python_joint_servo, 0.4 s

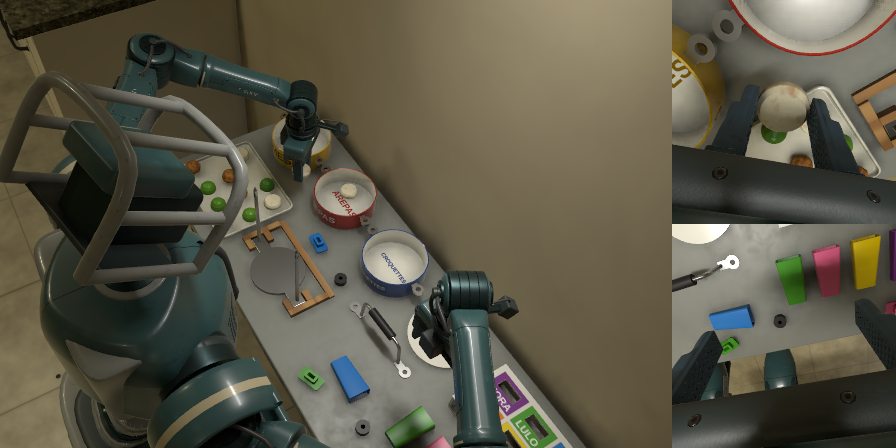R joints 98 58 -87 116 -83 97 -120, 401 -239 247, 1 0 -100, -2 -100 0, 110. L joints 93 58 -111 91 -89 71 -16, 481 345 93, 0 0 -100, -76 -65 0, 41. Torso joints 398. Base. Camera -15 -524 1214, 34 50 -80, 85 -52 4
right.servo_j([1.704, 1.016, -1.520, 2.031, -1.442, 1.687, -2.093])
right.gripper.move(0.110)
left.servo_j([1.630, 1.011, -1.944, 1.595, -1.550, 1.245, -0.286])
left.gripper.move(0.041)
torso.move(0.398)
base.move(0.000, 0.000, 0.000)

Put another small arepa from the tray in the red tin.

left.servo_j([1.564, 0.790, -1.946, 1.410, -1.515, 1.185, -0.183])
left.gripper.move(0.040)
